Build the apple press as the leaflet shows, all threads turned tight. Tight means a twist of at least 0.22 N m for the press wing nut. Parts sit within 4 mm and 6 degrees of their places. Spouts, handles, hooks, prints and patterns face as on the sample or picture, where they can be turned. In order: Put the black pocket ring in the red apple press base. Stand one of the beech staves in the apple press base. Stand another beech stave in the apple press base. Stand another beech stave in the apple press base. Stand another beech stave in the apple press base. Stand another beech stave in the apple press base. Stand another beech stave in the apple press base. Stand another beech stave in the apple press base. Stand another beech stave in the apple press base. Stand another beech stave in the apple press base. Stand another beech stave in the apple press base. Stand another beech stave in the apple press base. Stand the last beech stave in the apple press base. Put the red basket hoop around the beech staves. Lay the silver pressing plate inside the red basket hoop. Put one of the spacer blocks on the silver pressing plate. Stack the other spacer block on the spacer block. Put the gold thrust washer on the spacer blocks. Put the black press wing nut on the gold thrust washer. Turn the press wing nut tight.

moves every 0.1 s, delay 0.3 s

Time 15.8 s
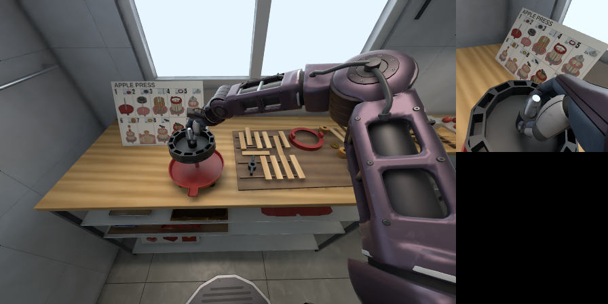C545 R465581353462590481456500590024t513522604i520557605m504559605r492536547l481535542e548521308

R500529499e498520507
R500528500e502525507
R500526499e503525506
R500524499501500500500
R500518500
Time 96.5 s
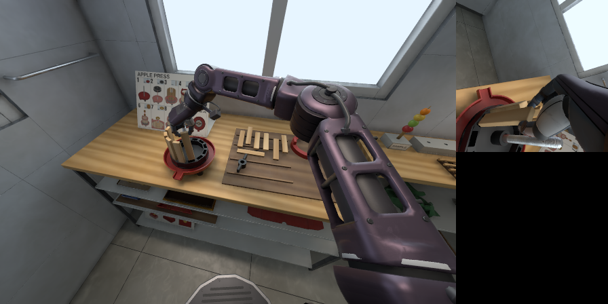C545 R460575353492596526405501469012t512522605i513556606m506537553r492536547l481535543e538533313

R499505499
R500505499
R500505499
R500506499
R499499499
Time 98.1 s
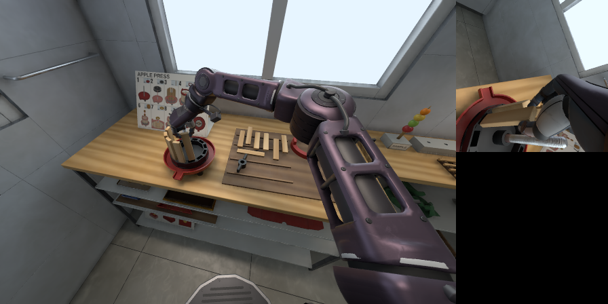C545 R460576353492596526405501469012t512522605i512556606m506537553r492536547l481535543e538534313

hold
R499499498
hold
R499500498
R499503498499500500500
R499505498t502510497
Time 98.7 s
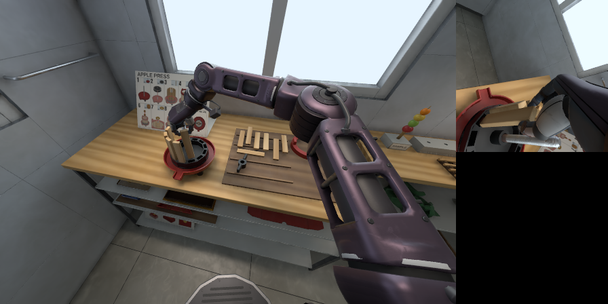C545 R460574353492596526405501469012t512522605i512556606m506537553r492536547l481535543e538533313

R499505499
R500504499
R500505499
R499505498
R499505499
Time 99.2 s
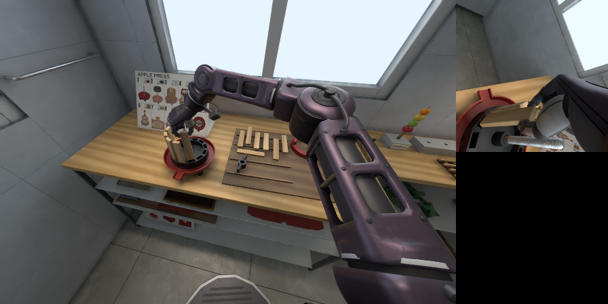C545 R460575352492597525405500469012t513522604i512556606m506537553r492536547l481535543e538534313

R499505499
R500505499
R499506499
R499506499
R499506499t500509498
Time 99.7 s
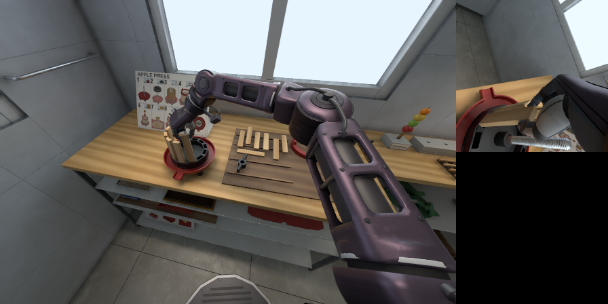C545 R460578352492597525405500469012t513522604i512556606m506537553r492536547l481535543e538536313

R500499499
hold
R499496499
hold
hold
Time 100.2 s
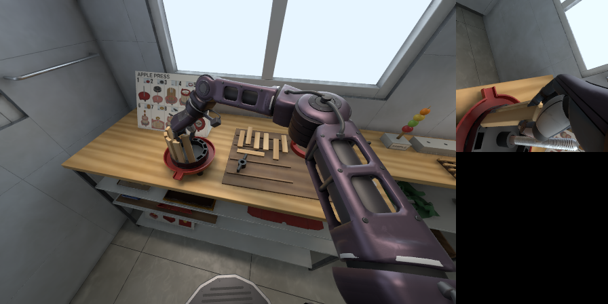C545 R460580352492597525405500469012t513522604i512556606m506537553r492536547l481535543e539537314

hold
R499495499
R499490499
R499488499
R499489499
R500493499
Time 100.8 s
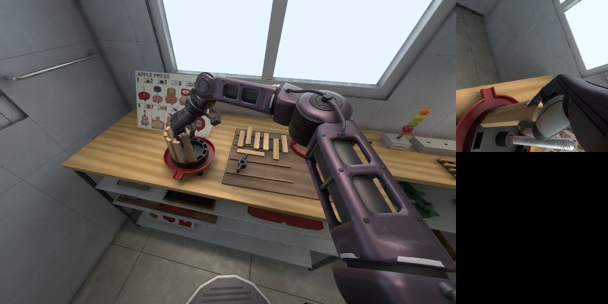C545 R460579352492597525405500469012t513522604i512556606m506537553r492536547l481535543e539536313

R500496499
hold
hold
hold
hold
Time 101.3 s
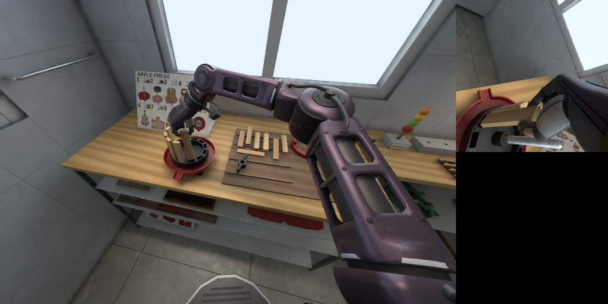C545 R460575352492597525405500469012t513522604i512556606m506537553r492536547l481535543e538534313

R499500499500501500500
R499502499500503500500
R500505498501504501500
R500506498501504501500
R500505498501503501500
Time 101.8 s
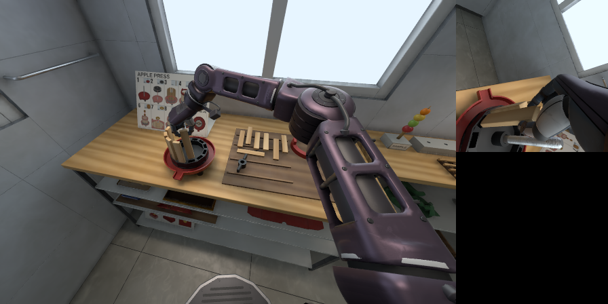C545 R460575352492597525405500469012t513522604i512556606m506537553r492536547l481535543e538534313

R499504499
R499504499
R499505499
R500505499
R500506499
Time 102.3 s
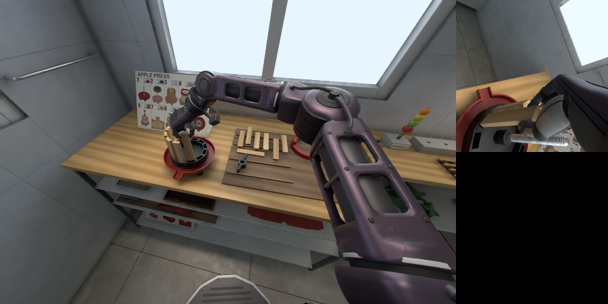C545 R460577352492596526403499474012t513522604i512556606m506537553r492536547l481535543e540535313

R499506499
R499506499
R499505499
R500506499
R499499499
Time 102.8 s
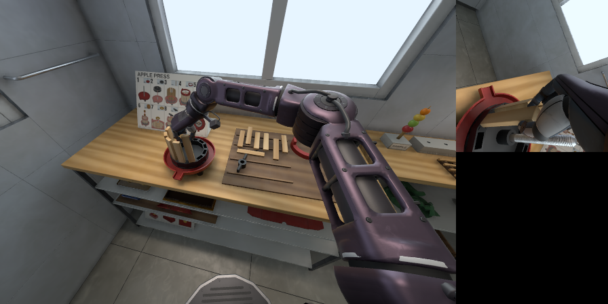C545 R460580352492596526403499474012t513522604i512556606m506537553r492536547l481535543e541536313

hold
hold
hold
hold
hold
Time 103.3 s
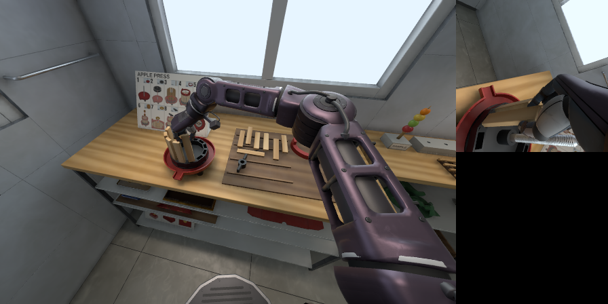C545 R460581352492596526403499474012t512522604i512556606m506537553r492536547l481535543e541537313

R500494499
R500490499
R499487499
R499488499
R499492499
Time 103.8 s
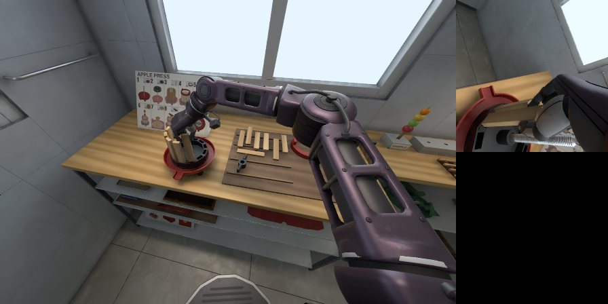C545 R460579352492596526403499474012t512522604i512556606m506537553r492536547l481535543e541537313

hold
hold
hold
hold
hold
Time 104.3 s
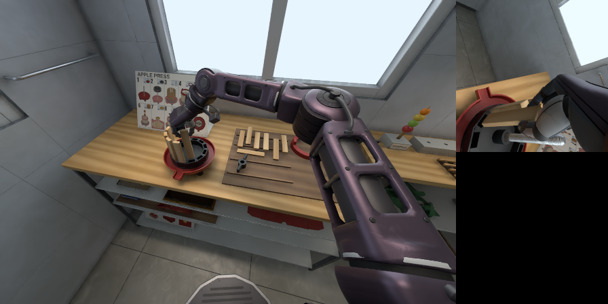C545 R460576352492596526403499474012t512522604i512556606m506537553r492536547l481535543e540535313

R499499498
hold
hold
R500500499
hold
hold
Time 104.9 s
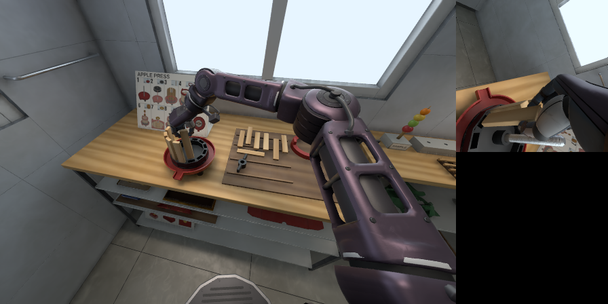C545 R460575352492596526403499474012t512522604i512556606m506537553r492536547l481535543e540535313

R499499499500499498500
R499499498499496497500
R499499498498495497500
R500502498499497498500
R499503499
R500505499
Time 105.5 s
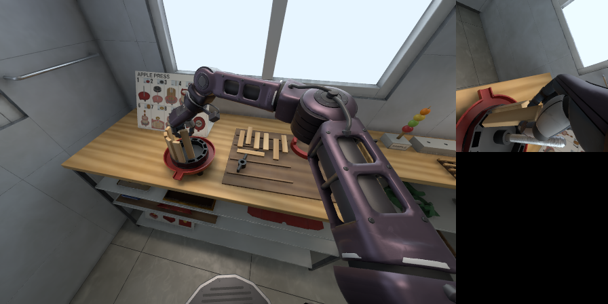C545 R460576352494597525404502471012t512522604i512556606m506537553r492536547l481535543e539535313

R499505499
R499506499
R499506499
R499506498
R500505499
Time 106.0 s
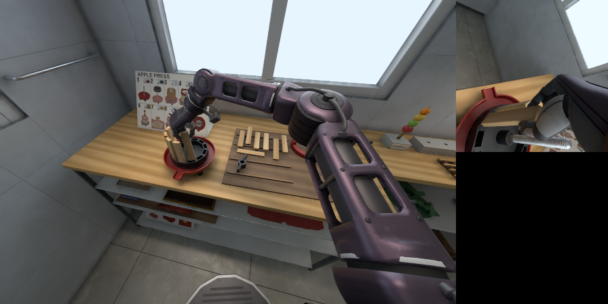C545 R460578352495597525405503470012t512522604i512556606m506537553r492536547l481535543e538536313

R500505499
R500506499
R499506499
R499506499
R499499499
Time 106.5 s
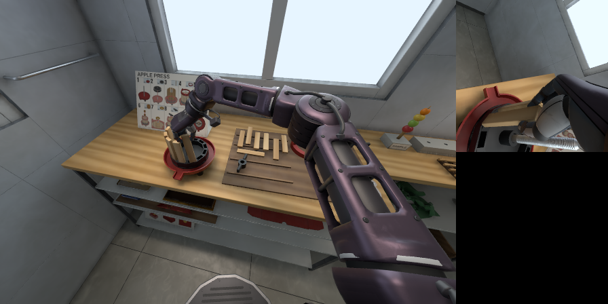C545 R460581352495597525405503469012t512522604i512556606m506537553r492536547l481535543e539538314

hold
hold
hold
hold
hold
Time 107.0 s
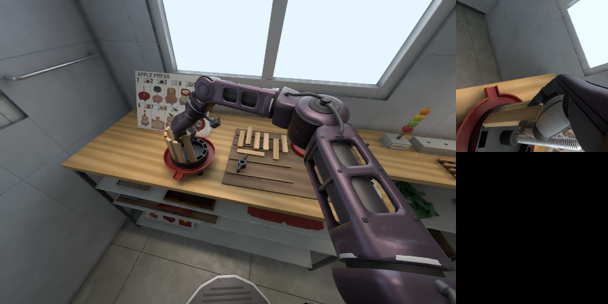C545 R460581352495597525405503470012t512522604i512556606m506537553r492536547l481535543e539538314

R499496499
R499491499
R499489499
R499489499
R499489499
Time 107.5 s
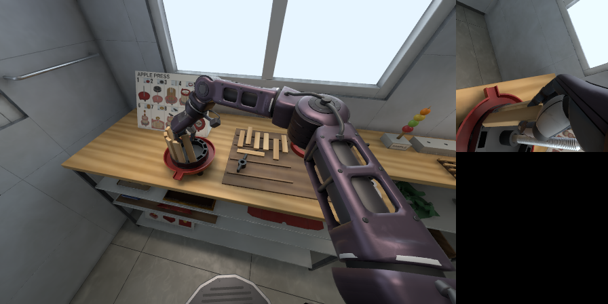C545 R460580352495597525405503470012t512522604i512556606m506537553r492536547l481535543e539538314

R500489499
R500493499
hold
R499499499
hold
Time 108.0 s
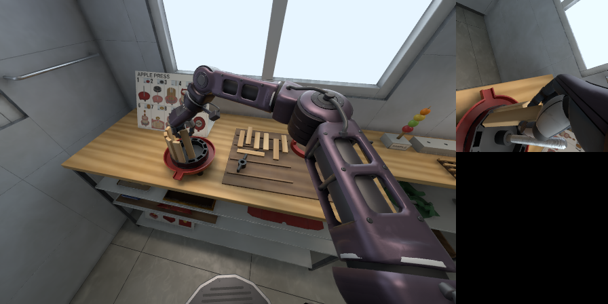C545 R460575352495597525405503469012t512522604i512556606m506537553r492536547l481535543e538536313

hold
R499501499
R499503500500500501500
R499505500501500502500
R499505500501499502500
R499505500501499502500
R498505500
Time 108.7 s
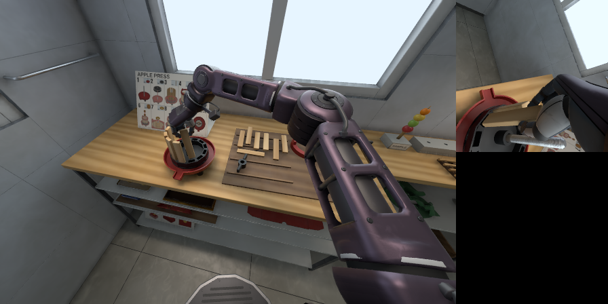C545 R460576352494597525405502469012t512522604i512556606m506537553r492536547l481535543e538536313

R499505500
R499505499
R500505499
R499505499
R499505499
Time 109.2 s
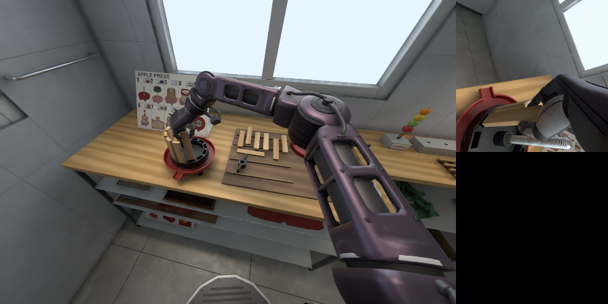C545 R460578353491596526405500469012t512522604i512556606m506537553r492536547l481535543e539538314

R499505499
R499505498
R500505499
R500506499
R500506499
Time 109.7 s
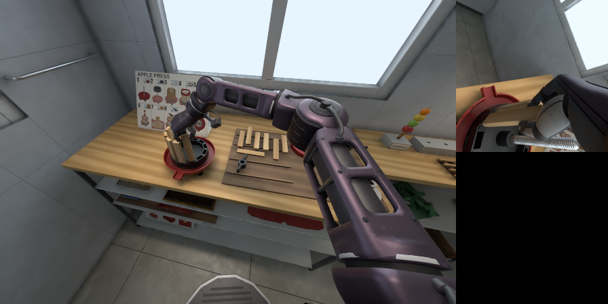C545 R460581353491596526405500469012t512522604i512556606m506537553r492536547l481535543e539540314

R499499499
hold
Rt502509499i501490497
hold
hold
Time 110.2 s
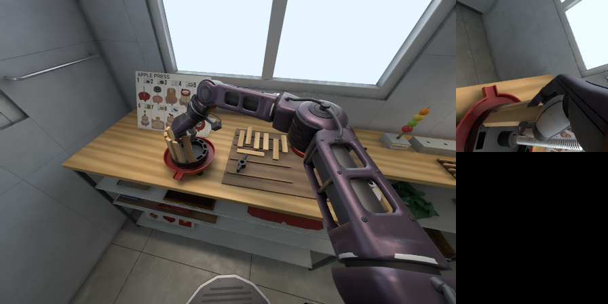C545 R460582353491596526405500469012t512522604i512556606m506538553r492536547l481535543e539541314

hold
R499495499
R499491499
R499488499
R500489498
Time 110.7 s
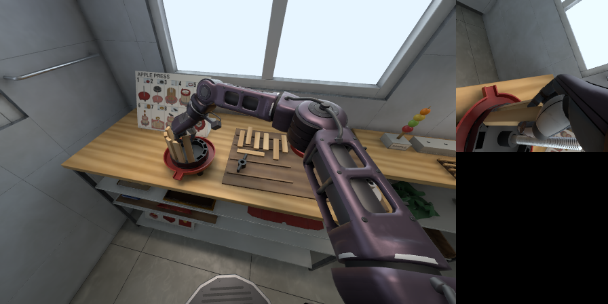C545 R460582353491596526405500469013t513521605i512555605m506537553r492536547l481535543e539541314

R500493498
R499497499
hold
hold
hold
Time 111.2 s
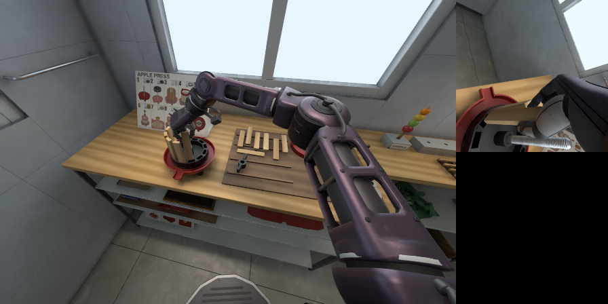C545 R460578352491596526405500469013t513521605i513555605m506537553r492536547l481535543e539539314

R499499498501498498500
R497500498503494495500
R496501497503493494500
R497502498502495496500
R499504499
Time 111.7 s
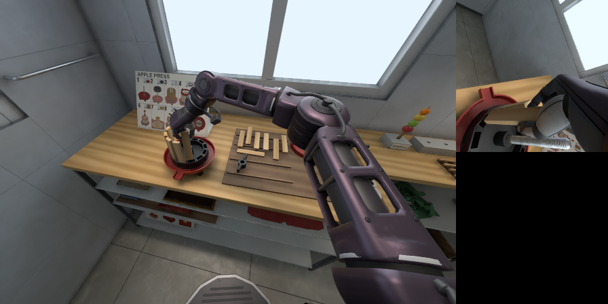C545 R460578352492596526405501468013t513521605i513555605m506537553r492536547l481535543e539539314

R500505499
R500506499
R499505499
R499505499t500511497
R499505498
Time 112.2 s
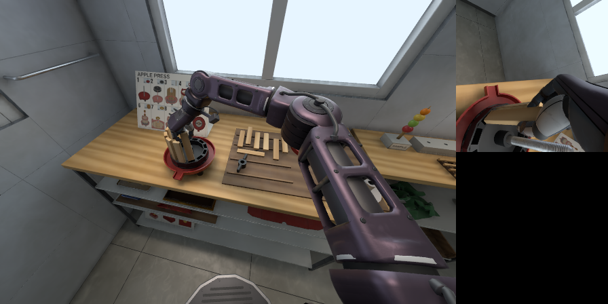C545 R459580352495596528408507461013t513521605i513555605m506537553r492536547l481535543e536539314

R500506499
R500506499
R499505499
R499499499
hold
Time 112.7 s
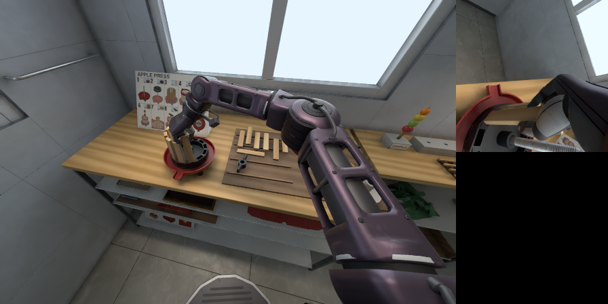C545 R459582352495596528408507461013t513521605i512555605m506537553r492536547l481535543e536540314

hold
hold
hold
hold
R495500498500507500500
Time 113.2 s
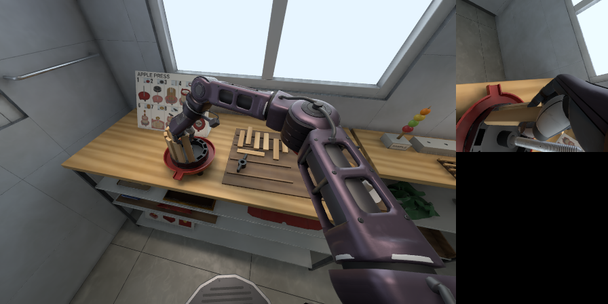C545 R459582352495596528408507462013t512521605i513555605m506537553r492536547l481535543e536541314

R491500497500514500500
R488500497500517500500
R487500498500518500500
R486500499500518500500t502511498i501493498
R486500499501518500500e490483496
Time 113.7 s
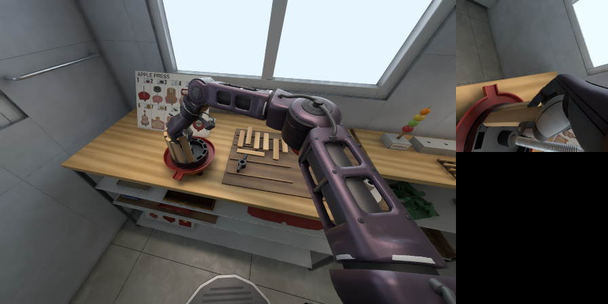C545 R457582352499596529404507473013t512521605i513554605m506537553r492536547l481535543e536539314

R487500500501518500500
R487500501500518500500
R487500502500518500500
R489500503500516500500
R493500501500510500500
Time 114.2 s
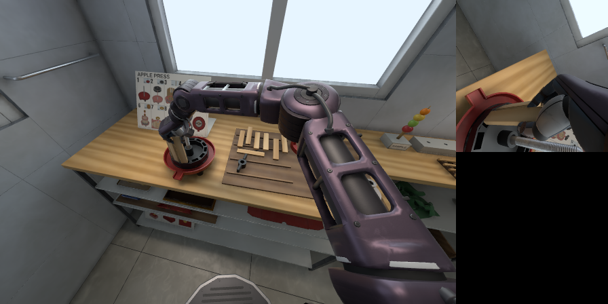C545 R451582352508596528400507504013t513520605i513554605m506537553r492536547l481535543e531532313

hold
R501500499501497500500
R503500498501494500500
R503500498500495500500
hold
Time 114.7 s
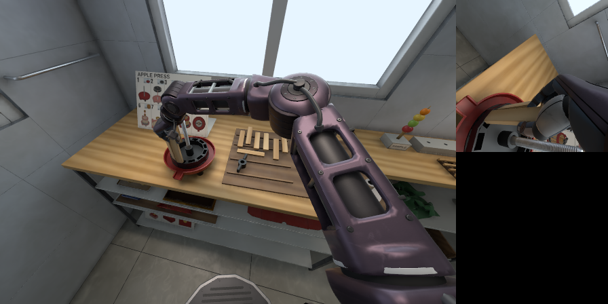C545 R448582353513596526403507522013t513521605i513555605m506537553r492536547l481535543e526529311

hold
hold
R500499499t500505499i500496499
Rt500499500i500499500
R500498499t500498500i500502500
R500497499t500497500i500503500
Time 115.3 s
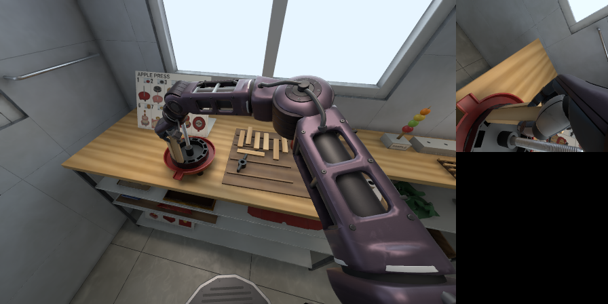C545 R449582352511596527402507517013t513521605i512555605m506537553r492536547l481535543e527530311

Rt500498500
hold
Ri500501500m500499504r500500501l501498502
Rm500499505
hold
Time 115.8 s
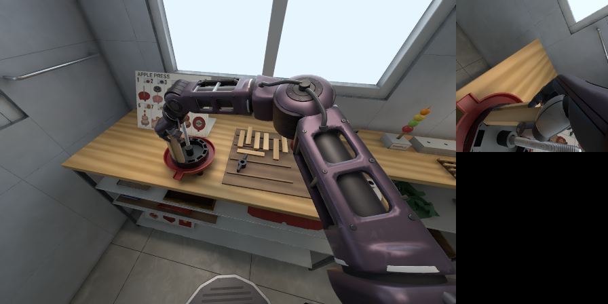C545 R449582352511596527402507517017t513518605i512558605m506537553r492536547l481535543e528529311

Rr500500501l500500501
R500496500r500500501l500500501
R501489501502500500500r500500501l500500501
R502487504506501499500m500500501r500500502l500500501
R503492506512503499500t500501499m500500502r500498505l500500501e501483495
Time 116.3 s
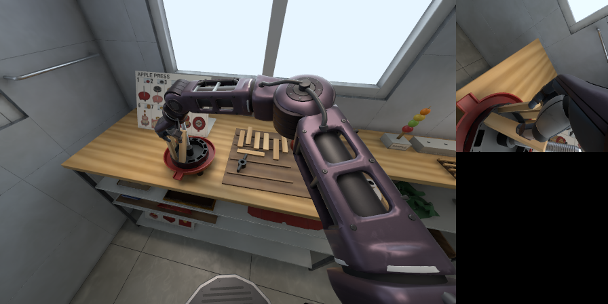C545 R449582352511596527402507517018t513518605i512559605m506536557r492536548l482533545e528529311

R504498508516504499500m500500504l500500501e499481494
R505500509517504499500t500501500l500500501e499482493
R505501509517503498500r500500502l500500501
R505501509517503498500l500500501
R503501506513503499500m500500501l500500501e500499500
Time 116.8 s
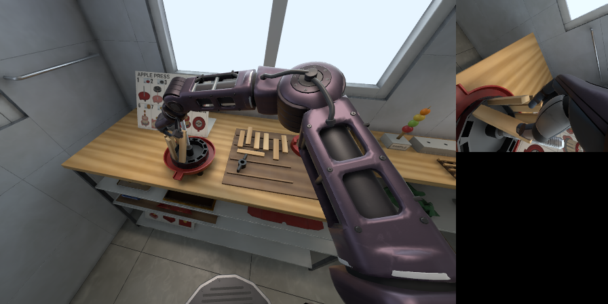C545 R451578356513591540402505521017t513519604i512559605m506536559r492534553l482534546e528524310

R501500503507502500500l500500501e500503502
Rl500500501
R500500499l501499502
hold
hold
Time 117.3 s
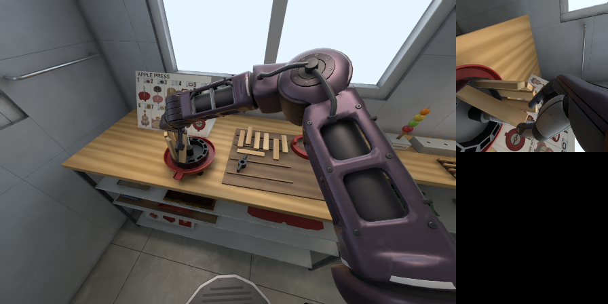C545 R453578360517579559404501527017t513519605i512559605m506536562r492534555l482533548e528520308

Rl500500501
R500500500t499497500i500503500
R500502503
R501506506500499500500t500498500
R502508508
R502508509
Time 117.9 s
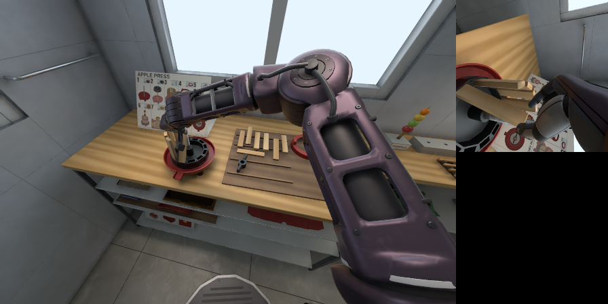C545 R453578361517579559404501527018t513518605i512561605m506536562r492534555l482533550e528521308

R501505505
hold
hold
Rt500507500i500495500
hold
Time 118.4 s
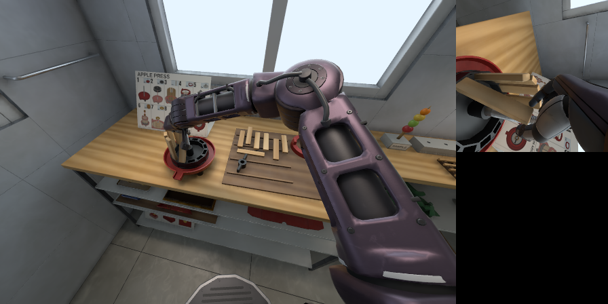C545 R454582364517579559403501526020t513517605i512562605m506536562r492534555l482533550e528524310

Ri500495500
Rt500505500i500495500
Rt500503499i501497499
Rt500503499i501497499m500500498r500500499l500500499
R499499498499500500500r500500498l500500498
R498496494495500501500
R497493488491500503500m500500498r500500498
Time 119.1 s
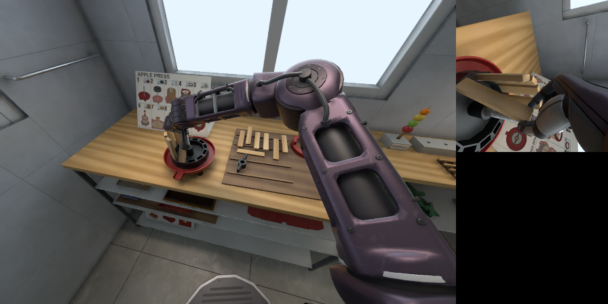C545 R454582364517579559403501526012t513522605i513558605m506536562r492534555l482533550e528524310

R497492485489501504500
R496492485489501503500
R496492485488500503500
R495492485488500504500
R495492485487500504500
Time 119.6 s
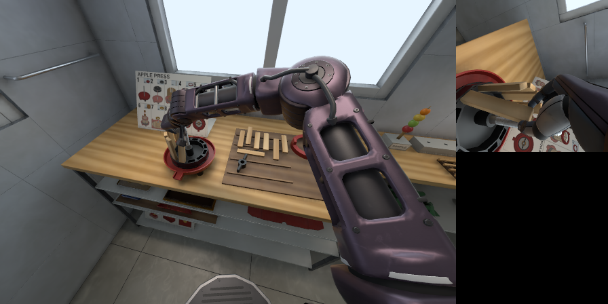C545 R453580360514586549404500527012t513522605i513558605m506536559r492534553l482533548e529523309

R495492487488500504500
R497495491492500502500l500501499
R498498496497500501500
hold
hold
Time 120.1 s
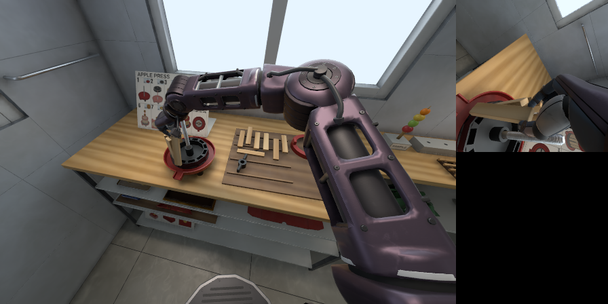C545 R451576352508595530404500526012t513522605i513558605m506536559r492534553l482533548e531524310

R500499499
hold
hold
R500499499
hold
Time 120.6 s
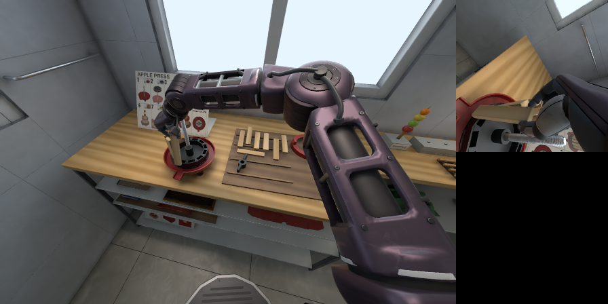C545 R450576352508595529404500526012t513522605i513558605m506536559r492534552l482534547e531524310

hold
R500500499
hold
hold
R499499498504500499500t501507498i500493499m500500499r500501499e498492497
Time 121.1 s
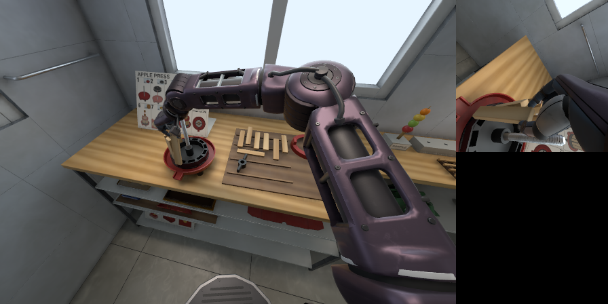C545 R451576352508595529404500526012t513522605i513558605m506536559r492534552l482534547e531524310

R499500498508499498500t502509498i501492499m500500498r500500498l500501498e497488495
R499499497510498497500i501491498m500500497
R499500497510498497500t501509498r500500498
R499500497510499497500i501491498m500500497r500500498l500501498
R499500497510499498500r500500498
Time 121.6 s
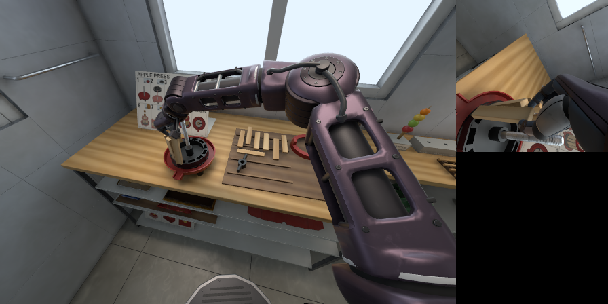C545 R451576352509593535403500526011t514523604i513558605m506536558r492534551l482534546e531522309

hold
R500500498503499499500m500501498r500501498l500500499
hold
R499500499500500500500
R499499499
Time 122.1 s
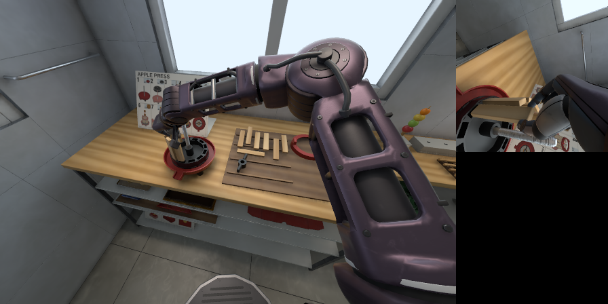C545 R451576352511587548403500524011t514523604i513558605m506536554r492534549l481535544e529517307

R499500499500500500500t500509498r499501499
R499500499502499499500
R499502498
R499503498
R500504499
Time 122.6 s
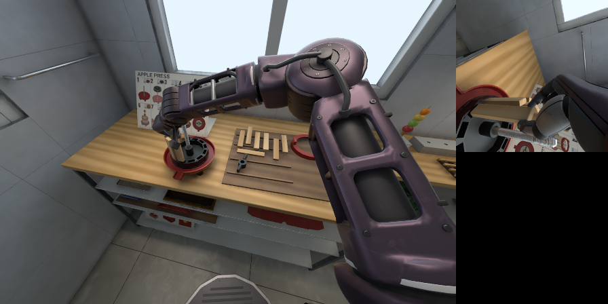C545 R451576352511587549403500523012t514523604i513558605m506537553r492536547l481535543e529517307

R500505499
R500505499
R499505499
R499505499501499500500
R500505499
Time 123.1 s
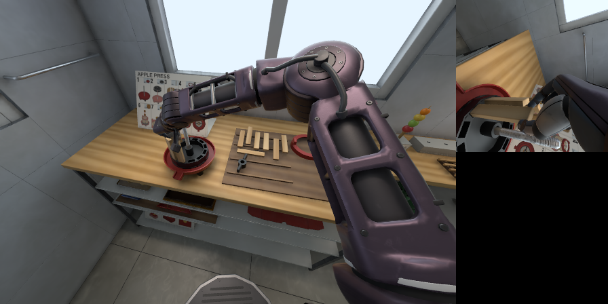C545 R451578352512586550403500522012t514523604i513558605m506537553r491536547l481535543e529518307

R500506499
R500506499
R499506499
R499505499
R499503499
